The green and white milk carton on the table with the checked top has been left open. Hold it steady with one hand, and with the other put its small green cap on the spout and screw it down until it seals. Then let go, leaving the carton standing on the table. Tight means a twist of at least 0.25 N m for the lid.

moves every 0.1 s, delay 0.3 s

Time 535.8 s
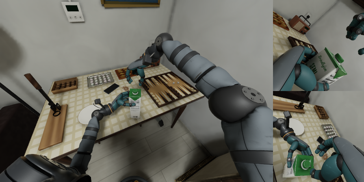C543 R497572346500600500412500547041t515519624i523575626m507575625r490540566l478539559e548538280 L494604346600499497497507400069t515495624i520411625m503411626r487412622l472413609e439617257

Lt500501500r501499500l500498499
L501500498500500502500t500499500i501500500
L502502497498500507500
L503503496496501511500l501500500
L503504495496501512500
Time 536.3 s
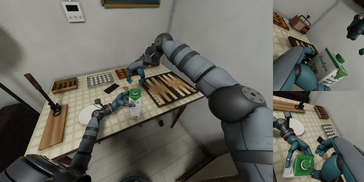C543 R497572346500600500412500547041t515519624i523575626m507575625r490540566l478539559e548538280 L494604346600500497497506400081t515502624i521406625m504406626r487406622l472405607e439617257

L502503496497500510500
hold
L501500499500500502500l500499500
hold
hold
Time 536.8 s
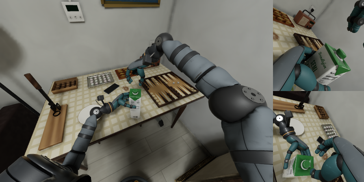C543 R497572346500600500412500547041t515519624i523575626m507575625r490540566l478539559e548538280 L495606345599517496496500400081t515501624i521406625m504406626r488406622l473405607e432615259

R501505496t500503500i500498500m499499500 Lt500495500i500505500m500505500r500505500l500503501
R501510495t500507499i500496499m499497499r500500499l501500499 L501498500l500505502
R501515495t500502500i500498500m500499500r500499500l501500500 Lt500495500i500505500m500505500r500505500l499505502
R501518496t500499500m500499500 Lt500495500i500505500m500505500r500505500l499505501
R501519496r500500501 Lt500495500i500505500m500505500r500505500
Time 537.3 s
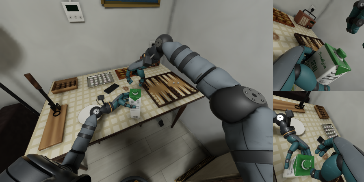C543 R497574346500600500412500547037t515522624i523573625m506574625r490540566l479539559e550539280 L496606345598517496496500400073t515498624i521410625m504409626r488409622l473409608e432615259

R501517496t500498500 Lt500495500i500501500m500505500r500505500l500503500
R501513497 Lt500499500i500501500m500500499r499500500l500503500
R500509497e499503501 Lt500492500i500504500m500501499r500501500
R500505498 Lt500485499i499508500m500503499l500501500
R501503498 Lt500482499i499510500m500505500r500502500
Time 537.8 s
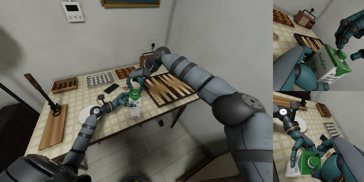C543 R497584345500600500412500547037t515521624i523573626m506573625r490540566l479539559e554544280 L495606345598517496496500400066t516494624i521413625m504413626r487414622l473415609e432615259

Lr500503500
Lt501482499i500511500m500507500
L500500499
Lr500503500
Lt500482498
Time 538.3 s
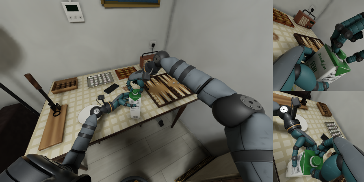C543 R497586345500600500412500547038t515520624i523573626m506573625r490540566l479539560e554544280 L496606345598517496496500400062t515491624i521415625m504414625r487414622l472415609e432615259

hold
hold
R500499499
hold
hold
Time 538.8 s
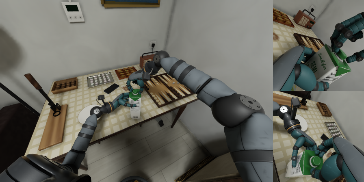C543 R497586345500600500412500547038t515520624i523573626m506573625r490540566l479539560e554545280 L496606345598517496496500400061t516492624i521416626m504415626r487415622l473415609e432615259

hold
R501500498t500505500i500494500m500495500
R501500497
Ri500494500m500495500
Rt500504500i500494500m500495500
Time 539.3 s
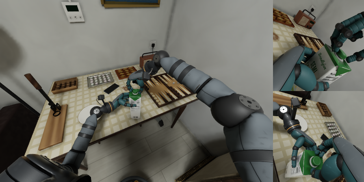C543 R497586345500600500412500547035t515521624i523572626m506572625r490540566l479539560e554544280 L496606345598517496496500400061t516492624i521416626m504415626r487415622l473416609e432615259

Ri500494500m500495500
R501500498500501500500t500504500i500499499m500495500
R501500498500508500500t500504500m501500500 L499500499500500500500
R501500498500516500500t500504499i500495499m500498499r500500499
R501499498500525500500t501511497i499490498m500494497r500500497l500500498 Lt498481498m500504499
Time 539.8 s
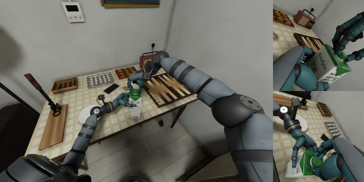C543 R497586345500600500412500547023t515527624i524564626m506565626r490540566l479539560e554545280 L496606345598517496496500400061t516492624i521416626m504415626r487415622l473416609e432615259

R501500498500533500500t502513496i498489497m499491496l500500497
R501500498500537500500t503514496i498490497r500500497e501482496
R501500498500538500500t503516495i498489497m499491497r500500497l501500497e495491499
R501500498500539500500t503518494i498488496r500500497e489502503
R501499499500542500500m500490496r500500497l501501498e480504505 L500500500
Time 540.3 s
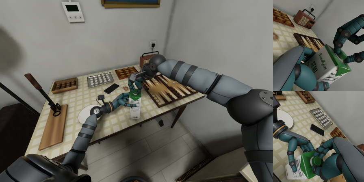C543 R497586345500600500446500584019t514529624i524563625m506564625r490540563l479539557e559537278 L496606345598517496496500400061t516492624i521416626m504415625r487415622l473416609e432615260

R501499499500537500500t502511497i499492498m500494498r500500499l500500499e477504505
R501499499501521500500t500502500i500499500m500499500r500500501l500500501
Rt500499500i500501500m500501500
Rt500499500i499502500m500502500
Rt500498500i499502500r500500501
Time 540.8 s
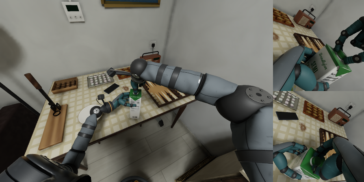C543 R497586345500600501506499600020t514529624i525563626m506564625r491540560l479539555e551537280 L496606345598517496496500400062t516492624i521416626m504415625r487415622l473416609e432615260

Rt500498500i500502500m500502500
Rt500493500i500509500m500507500r500500502l500500501
Rt501494500i500510499m500506500l500500502
Ri500506499r500500502
Ri500501500r499500502l500500502
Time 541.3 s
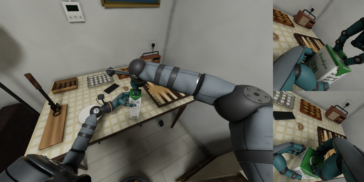C543 R498586345500600501507499600029t514525624i524569626m506569625r491540562l479539556e551537280 L495606345598517496496500400061t516492624i521416626m504415625r487415622l473416609e432615260

R500499498500493500500m500501500l500500502
R500500498499475500500i500499500r500500502
R501500499499460500500
R502500499500457501500
R502500499501458501500e510514500
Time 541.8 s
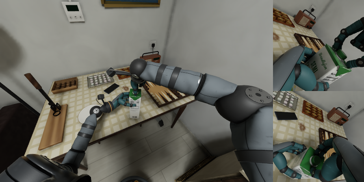C543 R497586345500600500490500599038t515521624i524574626m506573625r490540565l479539559e555539279 L495606345598517496496500400061t516492624i521416626m504415625r487415622l473416609e432615260

R501500499501459500500e499510502 Lt497481498m500504500r501502500
R500499499501460500500
R500500499500462500500e477506506
R501500499500466499500
R501499498501478500500
